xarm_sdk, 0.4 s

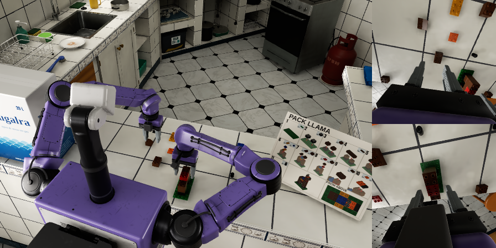R 424 -112 99, 0 0 -100, 9 -100 0, 58. L 526 80 142, 0 0 -100, 8 -100 0, 45. Base. Camera -381 -397 1084, 72 25 -65, 34 -94 2
right.set_servo_cartesian([423.6, -112.0, 99.4, -179.8, -0.2, 5.3])
right.set_gripper_position(528)
left.set_servo_cartesian([526.1, 79.6, 141.8, -180.0, -0.1, 4.9])
left.set_gripper_position(411)
base.move(0.0, 0.0, 0.0)

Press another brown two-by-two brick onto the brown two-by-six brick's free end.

right.set_servo_cartesian([411.9, -152.0, 116.9, -179.8, -0.1, 5.1])
left.set_servo_cartesian([525.5, 79.5, 142.0, -179.9, -0.1, 4.9])
